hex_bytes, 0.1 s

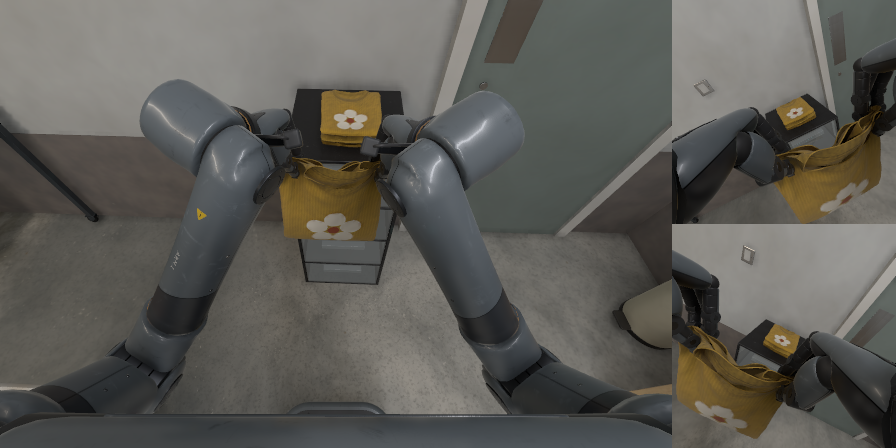R 68 360 369, -26 95 15, 4 -14 99, 2, tips 11 33 123, 24 49 125, 6 53 127, -13 48 121. L -68 356 377, 27 95 13, -3 14 -99, 2, tips 14 -33 124, 24 -50 125, 6 -52 127, -13 -48 121. Base. Head 0 55. Camera 1526, 0 82 58, 100 0 0

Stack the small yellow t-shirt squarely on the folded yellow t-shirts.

7FB8057F9800800800FFF800800800800800800800800800800800800800800800800800800FFF800800800800800800800800800800800800919800802800800
